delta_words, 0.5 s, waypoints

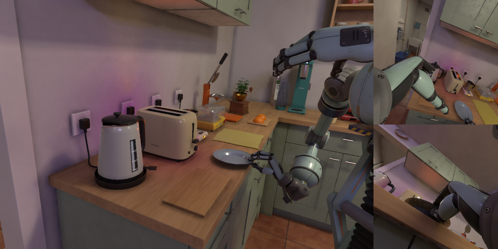R 295 421 935, -88 6 47, -6 -100 2, 0, tips 16 38 122, 20 51 124, 4 51 124, -12 52 121. L 246 16 507, -1 56 83, 99 13 -7, 96, tips 15 12 123, 21 -106 124, 4 -106 125, -13 -107 122. Camera 446, 2 29 96, 100 -6 0

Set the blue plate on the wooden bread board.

R left 13 up 38 near 20 tipaway 6 ccw 1 tipleft 4t504532482i499477487m501490494r501495498 L right 0 tipaway 0
